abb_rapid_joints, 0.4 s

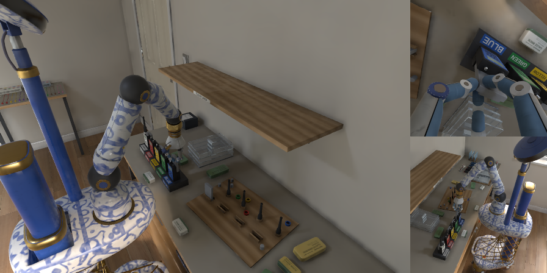R joints 17 23 45 122 -19 40 -51, 411 158 168, 1 8 -100, -2 100 8, 9, tips 0 -9 145, 13 7 146, -11 6 146. Torso joints 529. Base. Camera 14 -806 915, 43 74 -51, 86 -52 -2
MoveAbsJ [17.0,23.0,45.0,122.0,-19.2,40.1,-51.4], vmax, fine, tool0;
g_MoveTo 8.7;
Set_thumb [0.0,-9.2,144.7];
Set_index [13.5,7.2,146.0];
Set_middle [-11.2,5.7,146.3];
Set_torso [528.8];
Set_base [0.0,0.0,0.0];

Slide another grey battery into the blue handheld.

MoveAbsJ [15.8,24.3,43.8,122.4,-20.6,38.6,-50.2], vmax, fine, tool0;
g_MoveTo 10.4;
Set_thumb [0.0,3.8,136.7];
Set_index [-16.5,-2.8,126.0];
Set_middle [17.8,-4.3,126.3];
Set_base [-0.1,-0.1,0.0];
